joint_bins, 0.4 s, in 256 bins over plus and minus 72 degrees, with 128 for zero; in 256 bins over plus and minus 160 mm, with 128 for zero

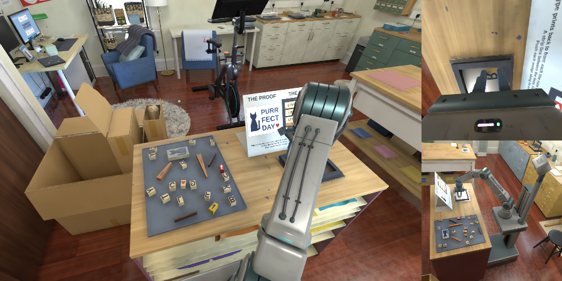R joints 42 45 -1 83 2 53 -133, 498 -399 81, -1 1 -100, 100 -1 -1, 24. Torso joints 561. Base. Camera 4 126 720, 72 -21 -67, -29 -96 0

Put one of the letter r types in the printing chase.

130 132 128 121 127 131 126 0 128 128 128 128
